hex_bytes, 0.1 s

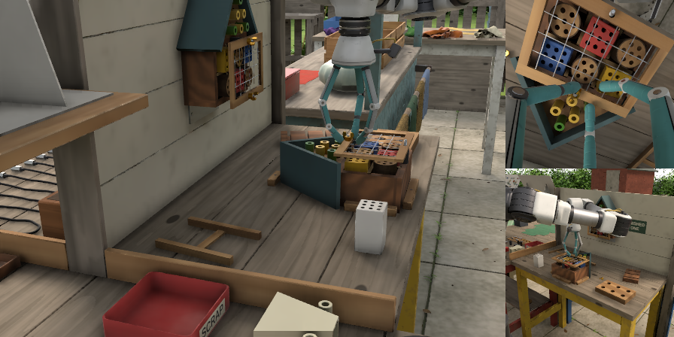R 193 335 1125, 0 100 0, -44 0 -90, 31, tips 0 -22 199, 19 11 199, -19 11 200. Base. Camera 1310, -1 34 94, 100 2 0

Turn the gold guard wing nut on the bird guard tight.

80A7997EA80C801568D5B800800800800800800800800800800800800
